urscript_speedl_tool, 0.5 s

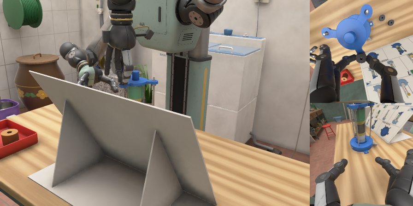R -179 346 1019, 57 34 -74, -79 0 -61, 70, tips 0 -44 145, 23 103 129, 0 43 146, -23 102 129. L -87 229 810, 0 100 0, 43 0 -90, 20, tips 0 20 145, 23 -84 143, 0 -18 146, -23 -79 145. Camera 438, 1 35 94, 100 -2 0

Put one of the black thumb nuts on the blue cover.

speedl(in_tool([0.000, 0.000, 0.000, 0.00, 0.00, 0.00]), a=5) # right
rq_move(113) # right
set_thumb([0.000, 0.000, 0.000]) # right
set_index([0.000, 0.000, 0.000]) # right
set_middle([0.000, 0.000, 0.000]) # right
set_ring([0.000, 0.000, 0.000]) # right
speedl(in_tool([0.000, 0.000, 0.000, 0.00, 0.00, -0.04]), a=5) # left
rq_move(209) # left
set_thumb([0.000, 0.027, 0.009]) # left
set_index([0.000, 0.011, 0.008]) # left
set_middle([0.000, -0.036, 0.014]) # left
set_ring([0.000, -0.001, 0.000]) # left
